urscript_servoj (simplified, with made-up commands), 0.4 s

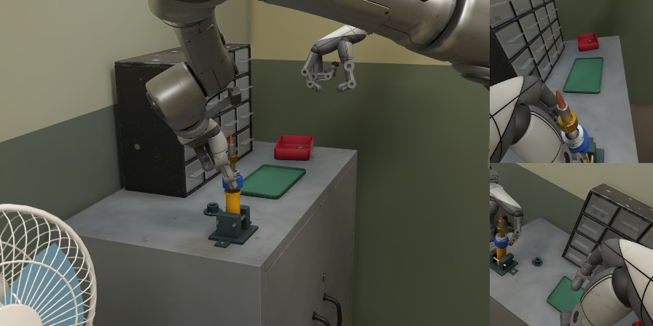R joints 69 66 -49 125 -104 69 -121, 492 -96 1139, -9 22 -97, 93 37 0, 16, tips 16 28 122, 18 74 124, 7 47 80, -11 43 71. L joints 99 70 -114 118 129 -19 -8, 554 171 1012, -29 -26 -92, -66 75 0, 19, tips 14 -25 134, 17 -75 135, 7 -47 79, -11 -44 71. Torso joints 779. Base. Camera -66 1000 1364, 55 -78 -30, -82 -57 -2
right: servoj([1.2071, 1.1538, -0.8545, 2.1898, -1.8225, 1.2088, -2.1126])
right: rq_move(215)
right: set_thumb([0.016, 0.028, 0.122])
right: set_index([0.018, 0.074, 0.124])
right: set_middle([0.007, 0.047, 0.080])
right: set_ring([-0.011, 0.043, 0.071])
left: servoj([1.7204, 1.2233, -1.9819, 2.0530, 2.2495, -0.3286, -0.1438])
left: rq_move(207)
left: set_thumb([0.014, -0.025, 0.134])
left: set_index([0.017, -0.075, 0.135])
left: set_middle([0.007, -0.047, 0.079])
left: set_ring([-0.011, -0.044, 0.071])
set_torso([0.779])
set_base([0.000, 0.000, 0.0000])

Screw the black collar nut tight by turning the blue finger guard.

right: servoj([1.2084, 1.1548, -0.8533, 2.1856, -1.8176, 1.2086, -2.1171])
right: set_index([0.017, 0.073, 0.124])
left: servoj([1.4717, 1.0712, -1.5700, 1.7003, 2.4556, -1.0112, -0.7874])
left: rq_move(249)
left: set_thumb([0.016, -0.050, 0.127])
left: set_index([0.019, -0.053, 0.128])
left: set_middle([0.007, -0.047, 0.073])
left: set_ring([-0.011, -0.044, 0.065])
set_torso([0.778])
set_base([0.000, 0.000, 0.0001])
